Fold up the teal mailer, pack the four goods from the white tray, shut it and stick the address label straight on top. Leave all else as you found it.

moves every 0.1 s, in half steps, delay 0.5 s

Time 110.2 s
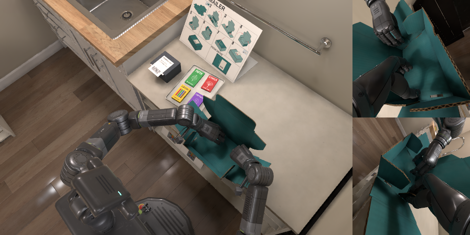C562 R542787347526592531431495572000t514538624i521551624m505552625r487554622l475554608e529768248 L512793374512597522414500550065t515493625i521413625m505413625r488413622l473412609e412765382

R502506496502500498500 Lt500498500m499503500r500503500l500501500
R500506494506500494500 Lt500496500i500506500m499505500r500505500l500503500
R500506494508502492500 Lt500496500l500502499
R498506494506502494500 L494514504t500496500i500504500m500501500l499500499
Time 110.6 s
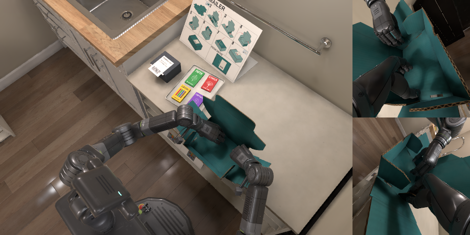C562 R542787347525592531431495572000t515538624i521551624m505552625r488553622l473555609e529768248 L511793374513597522414500550065t515493625i521413625m505413625r488413622l473412609e415774373

R498504494504502496500 L494500504t501486498i500510500m500503499
R500504496 L494482504t501475496i500517499m501507499
Rt508519492i500493497l500498500 L496466504t501478496i500518499
Rl500501500 L494448500t499512502i501496501m500497501
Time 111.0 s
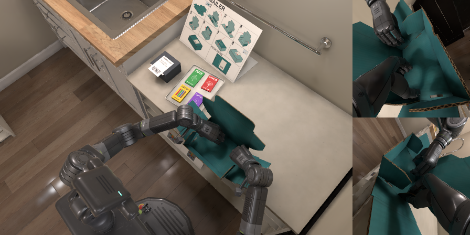C562 R542787347528590533430495571000t515538624i521551624m505552626r488554622l473555609e529769246 L512793374513597522414500551061t515491625i521413625m504417625r488416622l473416611e415774373

L476426501502500504500t499520503
Rl500501500 L454406504i500491501
L433398515498494494500m500499500e471480527
L419406527491486482500e441496521
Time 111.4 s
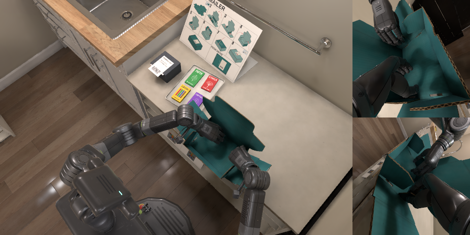C562 R542787346531588536431495572000t516539624i521552625m505551625r488552621l473554609e528770244 L511791375510597523414497550032t516471622i521426624m504422624r488418622l472416610e416773374

L406424542487478469500t500501500e404516508
L398440554482472461500e378528495
Rt505518493i499491496 L393466565480470455500e359542474
L393486573480468453500e356550448
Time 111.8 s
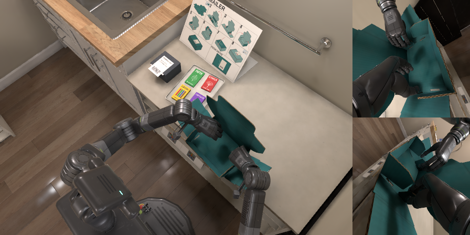C562 R542787346531588536431495572000t517539624i522552625m505551625r488552621l473555609e528770244 L507779375509597524414495550052t515486625i521419626m504418625r488418622l472416609e417769378

L395510574480468451500e364558418
L399532572480468449500e385564387
L410564560480468447500e416574357
L428592543480468449500e453576336
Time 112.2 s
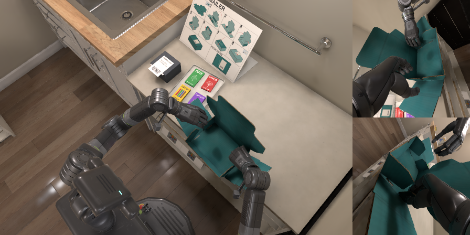C562 R542787346531588535431495572000t517539624i522552625m505551625r488552621l473555609e528770244 L491764382523595519409515539055t515488625i521418626m504418625r488418622l472416609e401770380

L456612512480466449500
L483614487480468451500
L497580480487476467500
L501540488
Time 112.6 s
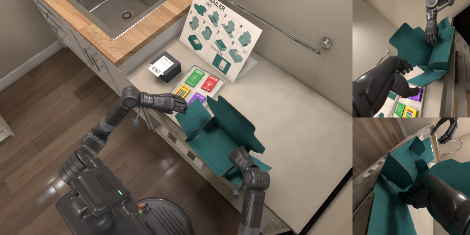C562 R542787346531588535431495572000t517539624i522552625m505551625r488551621l473555609e528770244 L471765398553584513416552513055t515488625i521418626m504418625r488418622l472416609e372784359

hold
hold
hold
L522496503500504500500
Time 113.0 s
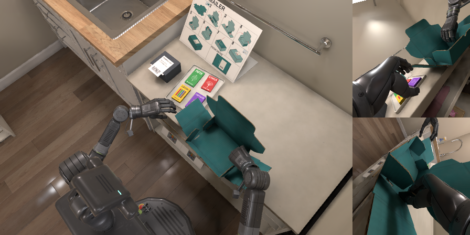C562 R542787346531588535431495572000t517539624i522552625m505551625r488551621l473555609e528770244 L464781400573566515434575492055t515488625i521418626m504418625r488418622l472416609e371794335

L544494504500510500500
L558492496500512500500
L557492480500516500500
L553484466500536494500
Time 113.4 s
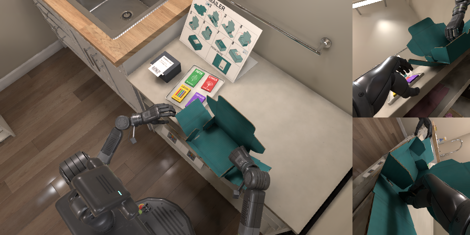C562 R542787346531588535431495572000t517539624i522552625m505551625r488551621l473555609e528770244 L465786399577562517440579486055t515488625i521418626m504418625r488418622l472416609e373796327

L548476462499556488500
L545472464499570484500
Rt504518493r499500500 L547470464497570486500
L549468468498554490500
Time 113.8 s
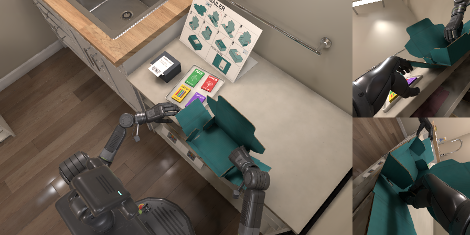C562 R542787346531588535431495572000t517539624i522552625m505551625r488551621l473555609e528770244 L471786399578562514439579489055t515488625i521418626m504418625r488418622l472416609e377796332

Rm499492496r500499500 L553466474500532496500
L555468478500520498500
L555468478502516502500
Ri498490496m501495498r500499500 L545478482506516512500i501499500
